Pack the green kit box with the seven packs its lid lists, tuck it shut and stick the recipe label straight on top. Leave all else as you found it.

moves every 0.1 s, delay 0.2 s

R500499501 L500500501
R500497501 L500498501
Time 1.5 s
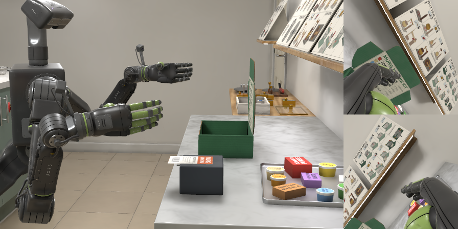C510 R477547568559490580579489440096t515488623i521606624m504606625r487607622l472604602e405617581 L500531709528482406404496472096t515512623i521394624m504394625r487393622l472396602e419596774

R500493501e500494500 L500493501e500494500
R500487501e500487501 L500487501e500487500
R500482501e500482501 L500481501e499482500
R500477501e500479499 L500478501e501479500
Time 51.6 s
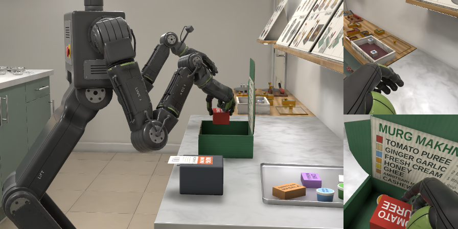C510 R541570685503591541600501491033t515514624i516578626m507545563r490542556l478542551e481578624 L540544794556573461443500418062t515491625i521415626m504414625r488414622l473412609e456568769

R499499506e506498502
hold
hold
hold
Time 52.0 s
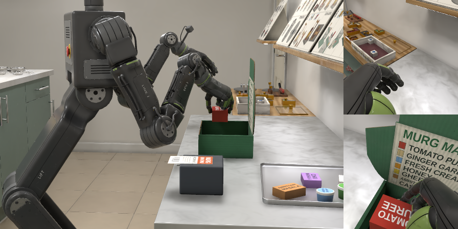C510 R541571698504591541600501490033t515514624i516578626m507545563r490542556l478542551e487575627 L540544794556573461442500418062t515491625i521415626m504414625r488414622l473412609e456568769

hold
Rt503516498i501485497
R500499497
hold
hold
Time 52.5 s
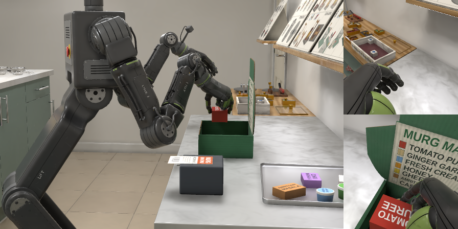C510 R541571698503591541600501490033t515514624i516578626m507545563r490542556l478542551e487576627 L540544794556573461442500418062t515491625i521415626m504414625r488414622l473412609e456568769

hold
R499508502
R499518504
R499526504501500499500
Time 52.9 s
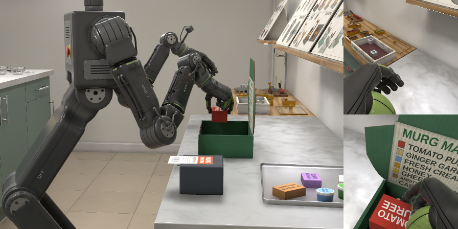C510 R541571697503591541600501490033t517514624i515578625m507545563r490542556l478542551e487576627 L540544794556573461442500418062t515491625i521415626m504414625r488414622l473412609e456568769

R500531502
R499532500t500516498i501485498
R499529499
R500520499
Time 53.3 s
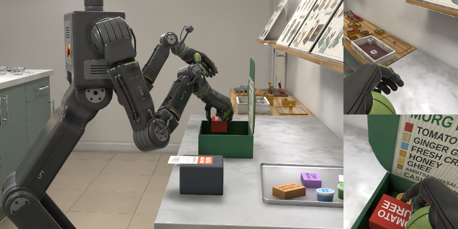C510 R541582699504591542600500490033t517514624i515578625m507545563r490542556l478542551e481578624 L540544794556573461442500418062t515491625i521415626m504414625r488414622l473412609e456568769

R500512499t500512499i501489499
R499505499t500504500i500496500
R499501499t500499500i500501500
Rt501496500i500503500
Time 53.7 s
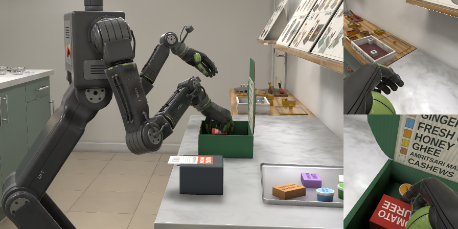C510 R541592699504591542600500490033t516514624i515578625m507545563r490542556l478542551e477579622 L540544794556573461442500418062t515491625i521415626m504414625r488414622l473412609e456568769

Rt501495500i501505500
R499499499t500494500i500507500m500499505r500500503l501498503
Rt499496500i500505500m500499506r500499504l500499503
Rt499499500i500502500m500500506r500498507l501498505
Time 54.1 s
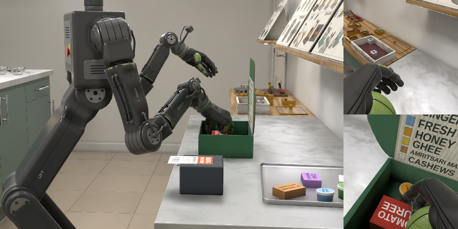C510 R541593699504591542600500490038t516510624i515582625m507545563r490542556l478542551e476579621 L540544794556573461442500418062t515491625i521415626m504414625r488414622l473412609e456568769

Rm500500506r500499504l500499503
R499495499m500500506r500500504l500500502
R499488499r500500502l500500502e508498502
R500475499r500500502e513496505
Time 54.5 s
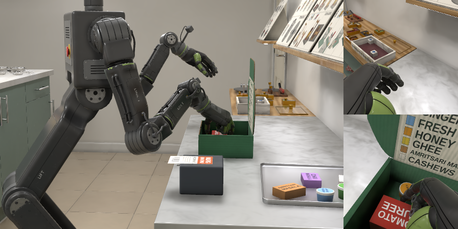C510 R541593699504591542600500490043t515507624i515586625m507544569r490541562l479540556e476579621 L540544794556573461442500418062t515491625i521415626m504414625r488414622l473412609e456568769

R500462498r500500502e518495511
R499458493500501500500t500502500i500498500r500499502l501499502e518494510
R498463484500503500500t500507500i500493500m500500499r500499500l501499501e515494504
R499474470500505500500t500502500i500498500m499500500r500500501l500499501
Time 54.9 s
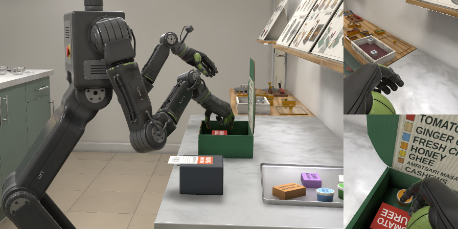C510 R541583699504591542600500490043t515507624i515586625m506544574r490541564l478540558e481578623 L540544794556573461442500418062t515491625i521415626m504414625r488414622l473412609e456568769

R499487455500507500500t500508500i501492500m500500499r500500499l500500499
R498496444500509500500t500498500i500503500m500500501r500500501l500500501
R498500439500511501500
R499501437499511500500
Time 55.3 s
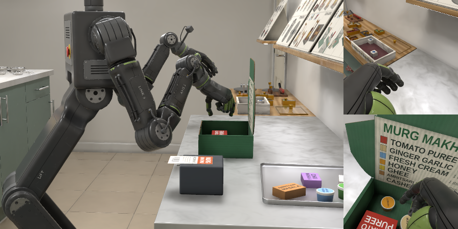C510 R541571687508591542599500483036t515512625i515582625m506544574r490540566l479539559e483577619 L540544794556573461442500418062t515491625i521415626m504414625r488414622l473412609e456568769

R500502437499511500500e474491456
R502502437500511500500
R503503437500512500500
R504504437499512500500
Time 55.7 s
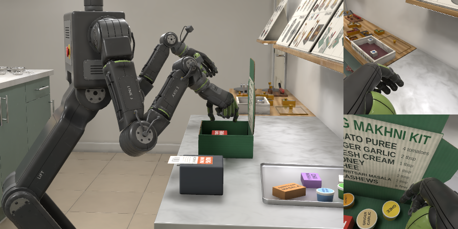C510 R541572660514591540594500467039t515510625i515584625m506544574r490540566l479539560e472575601 L540544794556573461442500418062t515491625i521415626m504414625r488414622l473412609e456568769

R506504438499511500500
R508505438500511500500
R510506438500512500500
R511506439499512499500e482491487
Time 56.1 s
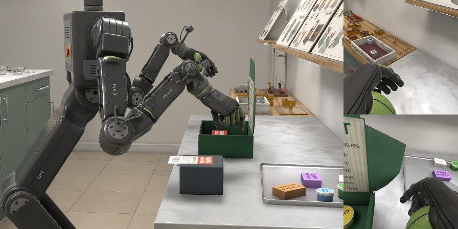C510 R543574636519591537588500453039t515510625i515584625m506544574r490540566l479539560e458570588 L540544794556573461442500418062t515491625i521415626m504414625r488414622l473412609e456568769

R512506440499511499500
R512507439499511500500
R513507439500512500500
R513507440500512500500
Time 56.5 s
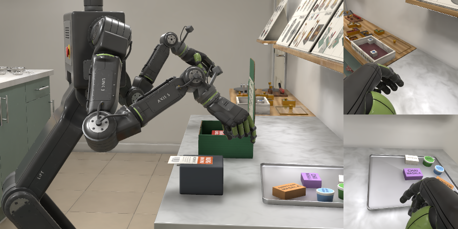C510 R548577605526591533578500438039t515510625i515584625m506544574r490540566l479539560e450566582 L540544794556573461442500418062t515491625i521415626m504414625r488414622l473412609e456568769

R513507440499511500500e505493493
R513507440499511499500e508492492
R513507440499512499500e511494493
R512506445499511500500e514494494
